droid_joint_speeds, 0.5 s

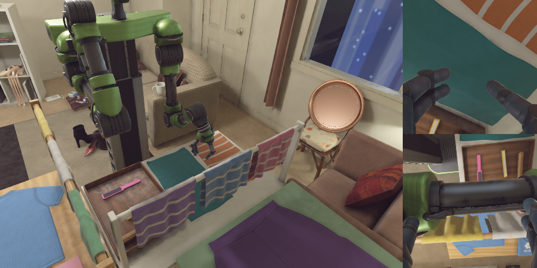R joints 2 78 132 2 110 -1, 249 -234 599, 0 0 -100, 100 0 0, 126, tips 0 -75 146, 12 74 147, -12 74 147. L joints -9 0 132 -16 -98 -151, 456 172 149, -2 -11 -99, 91 42 -6, 44, tips 0 29 144, 12 -32 146, -12 -32 146. Torso joints 561. Base. Camera 1206 -457 1004, -62 51 -59, 61 79 5

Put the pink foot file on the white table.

[0.00, 0.00, 0.00, 0.00, 0.00, 0.00, 0.00, 0.000, 0.000, 0.000, 0.000, 0.000, 0.000, 0.000, 0.000, 0.000, -0.17, -0.13, 0.19, 0.07, 0.04, -0.39, 0.60, 0.000, 0.013, 0.004, 0.000, -0.006, 0.002, 0.000, -0.006, 0.002, 0.000, 0.000, 0.000, 0.000]
